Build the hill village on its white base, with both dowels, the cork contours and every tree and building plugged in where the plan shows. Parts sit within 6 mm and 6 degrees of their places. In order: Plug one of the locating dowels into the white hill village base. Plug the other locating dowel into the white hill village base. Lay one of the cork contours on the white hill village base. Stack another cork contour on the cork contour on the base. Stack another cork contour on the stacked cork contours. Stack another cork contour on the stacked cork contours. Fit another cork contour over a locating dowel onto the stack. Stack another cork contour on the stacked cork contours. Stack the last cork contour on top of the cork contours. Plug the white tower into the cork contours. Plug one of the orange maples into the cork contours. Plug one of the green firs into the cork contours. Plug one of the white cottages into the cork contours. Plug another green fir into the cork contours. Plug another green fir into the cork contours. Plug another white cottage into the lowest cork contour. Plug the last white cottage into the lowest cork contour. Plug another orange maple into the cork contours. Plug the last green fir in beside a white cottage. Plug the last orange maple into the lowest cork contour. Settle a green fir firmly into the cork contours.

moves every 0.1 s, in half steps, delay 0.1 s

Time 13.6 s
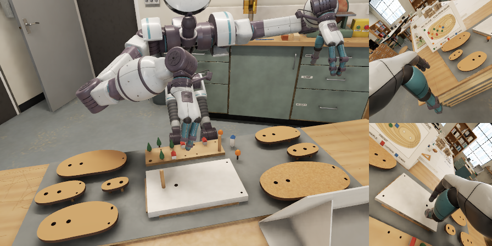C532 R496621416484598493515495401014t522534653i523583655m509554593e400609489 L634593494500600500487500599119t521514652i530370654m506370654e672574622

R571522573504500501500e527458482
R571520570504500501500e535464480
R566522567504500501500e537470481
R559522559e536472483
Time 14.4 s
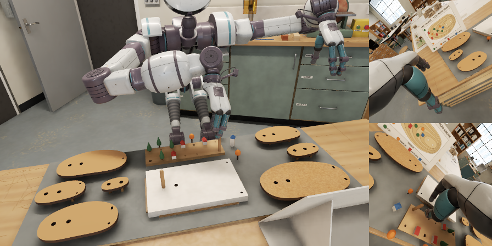C532 R521629440483599496515498401014t522534653i523583655m509554593e412595482 L634593494500600500487500599119t521514652i530370654m506370654e672574622

hold
hold
hold
R509514501
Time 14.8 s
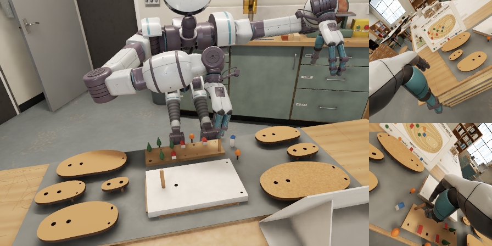C532 R522629441483599497515499401014t522534653i523583655m509554593e413595481 L634593494500600500487500599119t521514652i530370654m506370654e672574622

R518528502502500501500
R515534503
R506528499
R498518499
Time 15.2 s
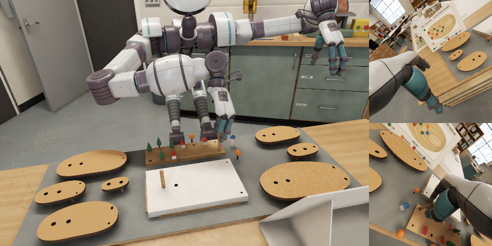C532 R525634442483598497515500401014t522534653i523583655m509554593e415597481 L635593494500600500487500599119t521514652i530370654m506370654e672574622

hold
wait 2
Rt500501500i500498500
Rt500504500i500495500
Ri500495500
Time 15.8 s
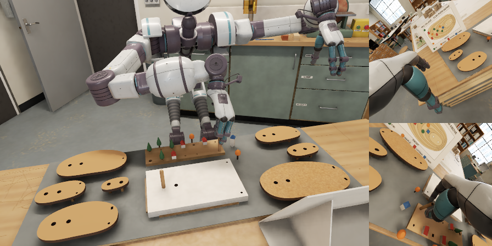C532 R525636442483599497515500401014t522534653i523582655m509554593e415598481 L634593494500600500487500599119t521514652i530370654m506370654e672574622

Rt500504500i501494500
Rt500504500i501495500
Ri501495500
Rt499504500i500495500
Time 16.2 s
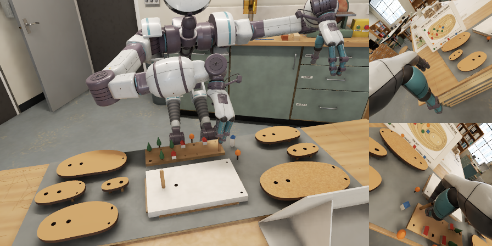C532 R524636442483599497515500401005t522539653i524576655m509554593e415598481 L634593494500600500487500599119t521514652i530370654m506370654e672574622

Rt499504500i500495500
Rt500504500i501494500
Rt501501499i501497499
Rt501505498i501494497m500500498
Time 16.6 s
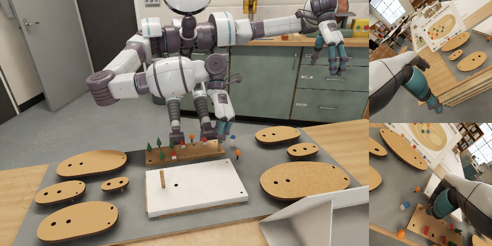C532 R524636442483599497515500401000t521542653i524571656m509554593e415598481 L634593494500600500487500599119t521514652i530370654m506370654e672574622

Rt501509497i501491496m500499496
Ri501492497
Rm500500496
Rm500500496
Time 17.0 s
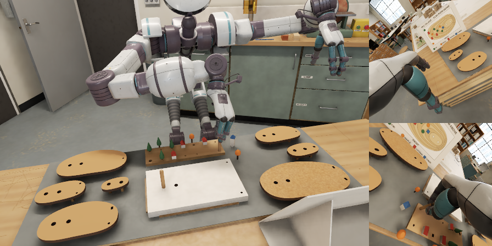C532 R524636442483599497515500401000t521542653i524570655m509553589e415598481 L634593494500600500487500599119t521514652i530370654m506370654e672574622

Rm500500496
Rm500500496
R500496500
R500480500m500500496
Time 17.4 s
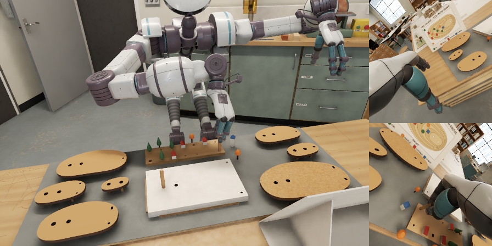C532 R524636442483599497515500401000t521543653i524570655m509554585e415598481 L634593494500600500487500599119t521514652i530370654m506370654e672574622

R498462496
R484446482
R467442460m500501498
R448448438
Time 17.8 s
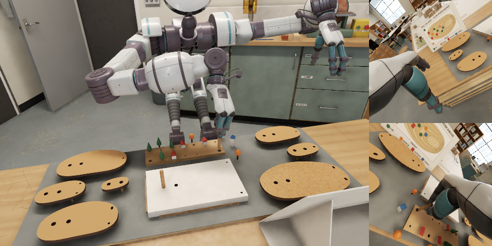C532 R523629440483598497515500401000t521543653i524570655m509554581e414594481 L635593494500600500487500599119t521514652i530370654m506370654e672574622

R435460424503500499500
R429472416m500501499
R430480414
R429488416
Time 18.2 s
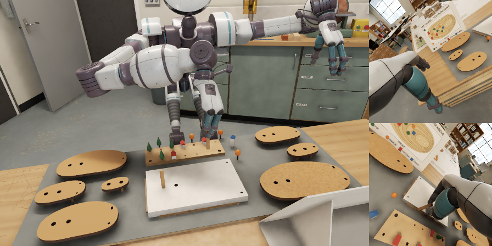C532 R510620426483599499515501401000t521543653i524570655m509555579e406589483 L634593494500600500487500599119t521514652i530370654m506370654e672574622

R428494414
R429500416500498500500
R431508419
R442518429
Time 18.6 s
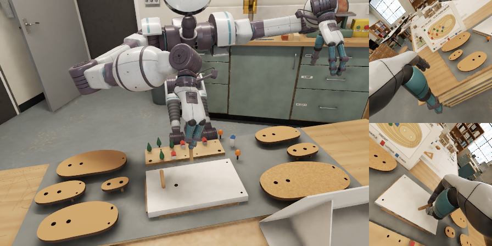C532 R495619408483598499516502401000t521543653i524570655m509555579e399587486 L634593494500600500487500599119t521514652i530370654m506370654e672574622

R453526444
R470530465
R485528483
R496518495
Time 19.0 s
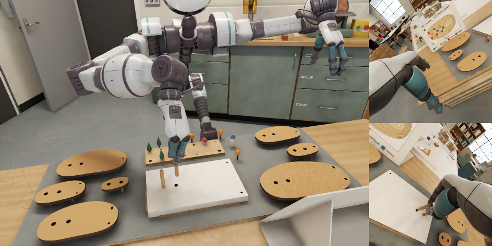C532 R485623396483598500516502401000t521543653i524570655m509555579e396589488 L634593494500600500487500599119t521514652i530370654m506370654e672574622

hold
R500500500
hold
R500502500
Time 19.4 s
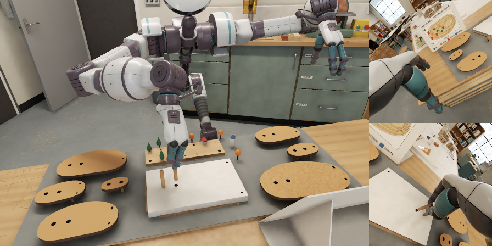C532 R484625395483598499516502401000t521543653i524570655m509555579e395590488 L634593494500600500487500599119t521514652i530370654m506370654e672574622

R500510500
R500518500
R500522500502502501500
R500522500
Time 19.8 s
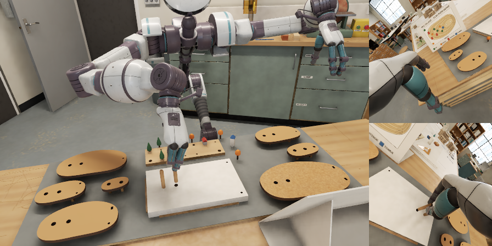C532 R484628395483598499516502401000t521543653i524570655m509555579e395591488 L634593494500600500487500599119t521514652i530370654m506370654e672574622

R500520500
R500516500
R500508500
hold
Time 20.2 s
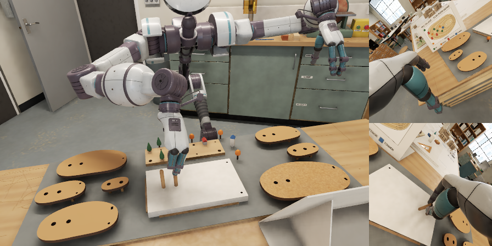C532 R484632395482598500515502401000t521543653i524570655m509555579e395593488 L634593494500600500487500599119t521514652i530370654m506370654e672574622

hold
R500504500t502506498i501494498
R500510500t500502500i500498500
R500510500t500499500i500501500
R500506500
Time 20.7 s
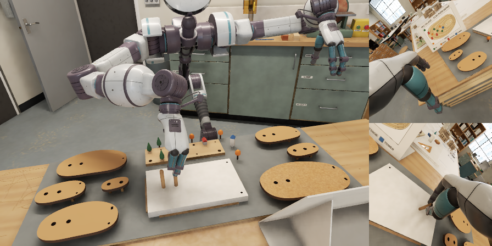C532 R484633395482598500515502401000t522542653i524571655m509555579e395593488 L634593494500600500487500599119t521514652i530370654m506370654e672574622

R500504500t500499500
R500502500t500499500i500501500
Rt500497500i500503500
Rt500496500i499504500
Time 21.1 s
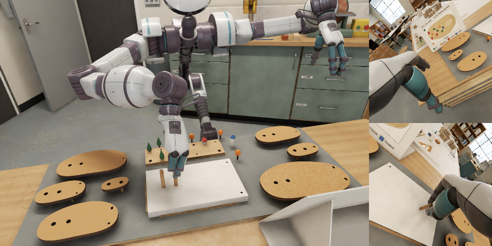C532 R484634395482598500515502401003t521541653i524572655m509555579e395594488 L634593494500600500487500599119t521514652i530370654m506370654e672574622

Rt500497500i499505500m500500502
Rt500499500i499504500m500499506
R500496500m500499505
R500480500m500499508
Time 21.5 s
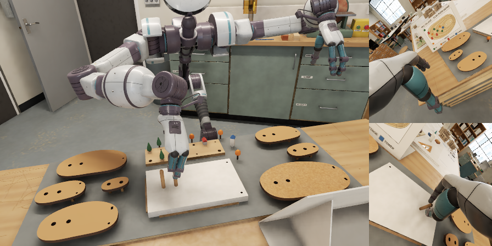C532 R484634395482598500515502401008t521537653i523577655m509555581e395594488 L634593494500600500487500599119t521514652i530370654m506370654e672574622

R500464500i500501500m500500505
R500456500m500501505
R500462500m500500503
R500480500m499500503
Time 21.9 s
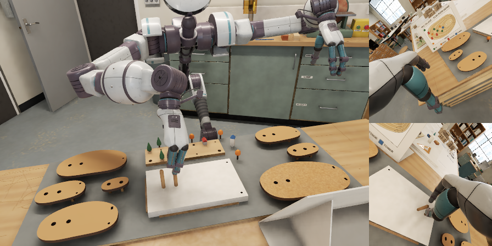C532 R484628395482598500515502401009t521537653i523579655m509554589e395591488 L634593494500600500487500599119t521514652i530370654m506370654e672574622

R500494500m499500503
hold
hold
Rt500499501i500502501
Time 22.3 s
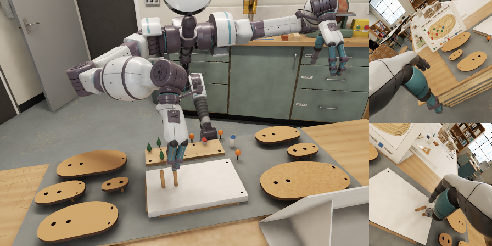C532 R484625395482598500515502401009t521537653i523579655m508554592e396590488 L634593494500600500487500599119t521514652i530370654m506370654e672574622

Rt500486503i499518501m500503509
Rt498463502i498546495m498522534
Rt498437489i500566482m497566546
Rt501438480i505558477m497589530
Rt499456478i505531484m499582504
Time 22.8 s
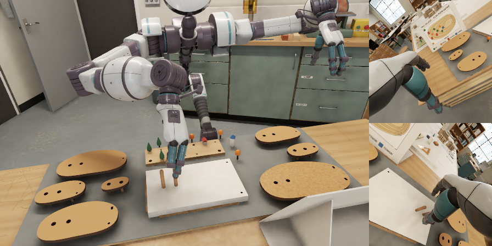C532 R484625395482598500515502401078t520501655i522623651m506577628e396590488 L634593494500600500487500599119t521514652i530370654m506370654e672574622

Rt501478484i506516489m501546491
Rt501492492m501519493
Rt502497496
Rt501498498i501501499
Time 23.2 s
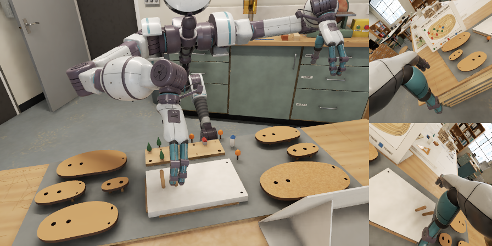C532 R484625395482598500515502401119t520457632i529659632m506659633e396590488 L634593494500600500487500599119t521514652i530370654m506370654e672574622

hold
R502500501t500501500i500498502m500498502
R516504501t500505503i500495505m500495505
R536508500499500497500t500508508i500492508m500491508
R562512501t500510509i500494505m500494505
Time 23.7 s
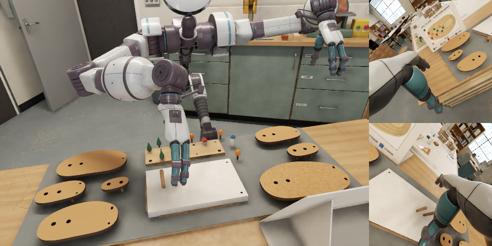C532 R486625396483598500515502401119t521458632i529657634m506657635e396590487 L634593494500600500487500599119t521514652i530370654m506370654e672574622

R584516501499500497500t500503504i500494505m500494505
R604518503499500494500t500504503i500496503m500496503
R610520502499502494500t500500499i500498501m500499500e581520477
R611520503499502494500t500498498i500499500m500499500
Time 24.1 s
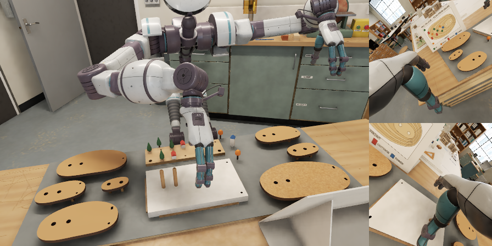C532 R505629395486599500515502401119t521465639i529649640m506650641e408591483 L634593494500600500487500599119t521514652i530370654m506370654e672574622

R611522503500502493500t500501501i501499501m500499501
R613522504500500493500t500501500i500500501m500500501
R613522504499500494500t500503501i500498501m500499500
R613520504499500494500t500500501i500500501m500500501
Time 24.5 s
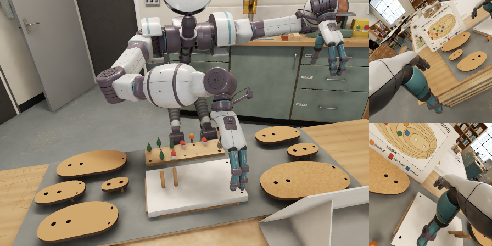C532 R528633396490600501514502401119t521465639i530649641m506650642e427594478 L634593494500600500487500599119t521514652i530370654m506370654e672574622

R611520503497500493500t500499500i500499500m500499500
R611520503497502493500t500501501i500498501m500499501
R611522503499502494500t500499500i501500500m500499500e599512504
R613520504497500493500i500501500e601512508
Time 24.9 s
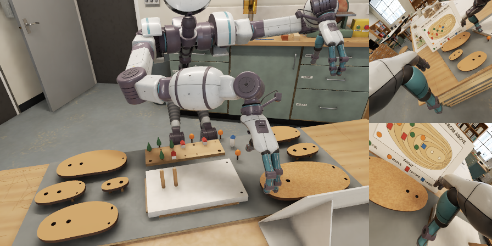C532 R552638396494600501513501401119t522466640i530647641m506648642e447595476 L634593494500600500487500599119t521514652i530370654m506370654e672574622

R611522503497500493500t500501501i500499501e600510513
R601518504497502493500t500499499i500501500m500501500
R590518503499502494500t500501500
R571512502499500494500i500501499e566490513
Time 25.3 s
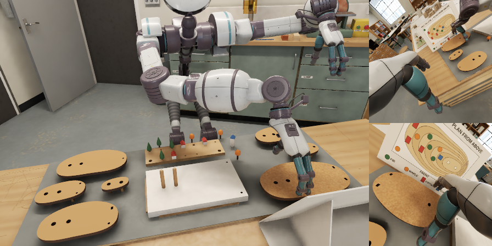C532 R575642397498600501512501401119t522466640i530648642m506649642e468597478 L635593494500600500487500599119t521514652i530370654m506370654e672574622

R553510500498500496500e547480510
R527504499e524482504
R510500500
hold
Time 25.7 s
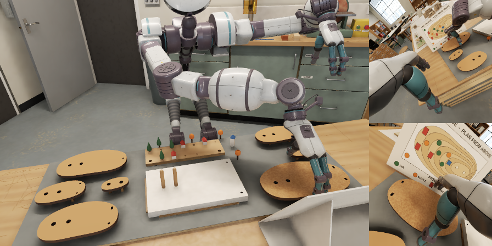C532 R584644397499600500512500401119t522467641i530648641m506649642e480594481 L635593494500600500487500599119t521514652i530370654m506370654e672574622

hold
R498516499e494496498
R498530499499498497500e488494497
R497532498e491500496
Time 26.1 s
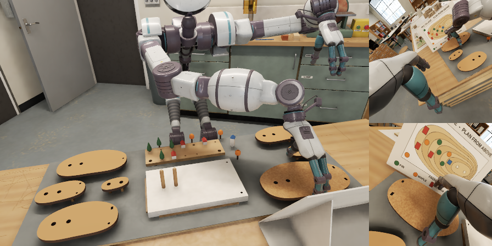C532 R584646397500600500512500401119t522467641i530648641m506649642e479593480 L634593494500600500487500599119t521514652i530370654m506370654e672574622

R498524499
R500516500
hold
hold
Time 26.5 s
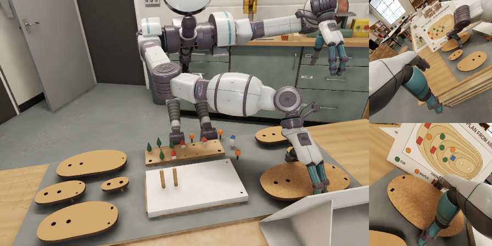C532 R584650397501600500513500401119t522467641i530648641m506649642e478594480 L634593494500600500487500599119t521514652i530370654m506370654e672574622

hold
Rt500504502i500497503m500496503
Rt500505503i500496504m500495504
Ri500495504m500495504
Ri500494505m500495504
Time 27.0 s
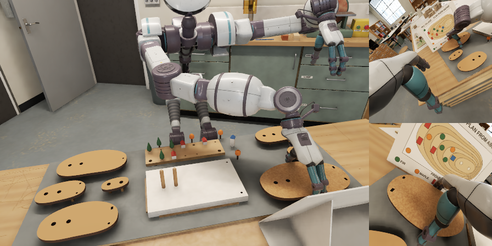C532 R584650397501600500513500401119t522471643i530646644m506645645e478594480 L634593494500600500487500599119t521514652i530370654m506370654e672574622

Ri500493504m500495504
Rt500496497i500493504m500495503
Ri500498500m500494503
Rm500494503
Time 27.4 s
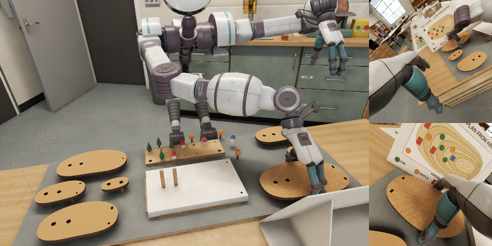C532 R584650397501600500513500401119t522470642i530640648m506639649e478594480 L634593494500600500487500599119t521514652i530370654m506370654e672574622

Rt499500500i500498501m500499500
Rt499506503i500495503
Rt499510505i500492504m500498500
Rt500513505i500490504m500495501
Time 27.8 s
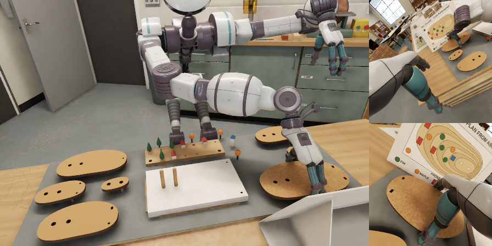C532 R584650397501600500513500401119t522472643i530639648m506639650e478594480 L634593494500600500487500599119t521514652i530370654m506370654e672574622

Rt500510504m500494501
Rt500509503i499489504
hold
hold
R496482499e495480497
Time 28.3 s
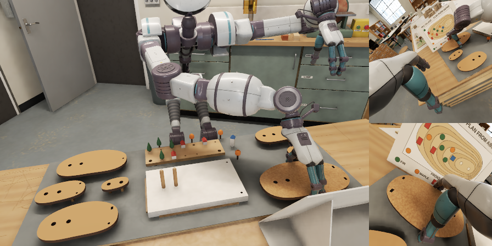C532 R584650397501600500513500401119t522475645i530640648m506639650e478594480 L634593494500600500487500599119t521514652i530370654m506370654e672574622

R488460499e486468493
R464442500
R437440503
R411440500
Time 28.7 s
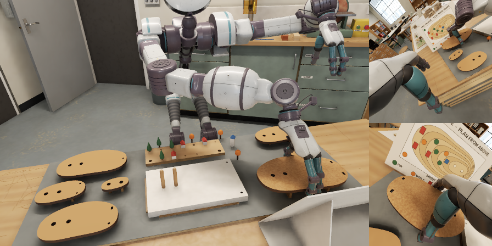C532 R579642397501600499513499401119t523475645i530640648m506639650e474589479 L635593494500600500487500599119t521514652i530370654m506370654e672574622

R396446500t498507502i500488504m500493501
R389456500
R388460501
R387466503
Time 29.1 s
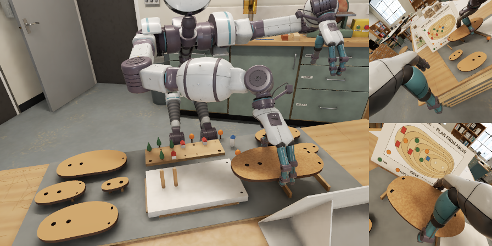C532 R558632397501600499513499401119t522475645i530639648m506638650e452584476 L634593494500600500487500599119t521514652i530370654m506370654e672573622

R387470503
R385474502
R384476501
R384480501
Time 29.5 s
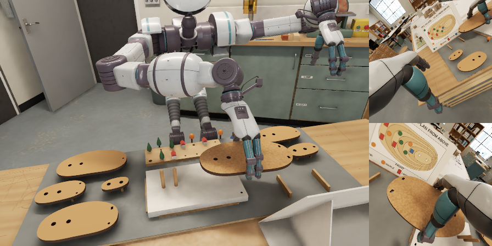C532 R535626398501600499513499401119t522475645i530639648m506638650e429582477 L634593494500600500487500599119t521514652i530370654m506370654e672573622

R384484501
R384490501
R386498500502502501500
R402512501t498506502m501493502
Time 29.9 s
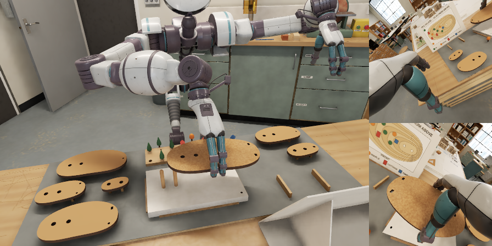C532 R510623399501600499513499401119t522475645i530639648m506638650e408581482 L634593494500600500487500599119t521514652i530370654m506370654e672573622

R424522502
R456530501
R479530498
R496520499
